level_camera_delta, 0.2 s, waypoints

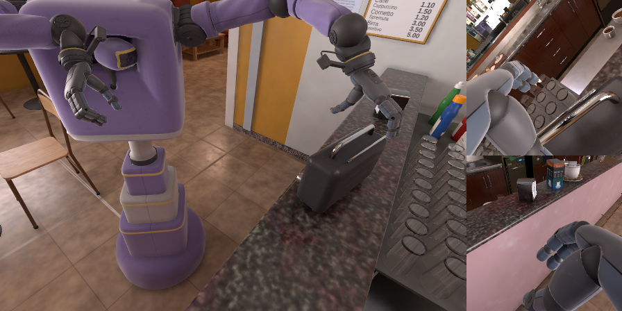R -274 265 482, 61 79 -7, -25 11 -96, 41, tips 17 12 106, 26 69 107, 7 69 107. L 306 254 466, 3 100 -5, -62 6 79, 83, tips 17 29 93, 26 -110 95, 7 -110 95. Camera 472, 4 61 79, 100 -6 0

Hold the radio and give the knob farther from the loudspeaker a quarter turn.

R500499500500500500501t500500500i500500500m500499500 L500500500t500500500i500501501m500501501
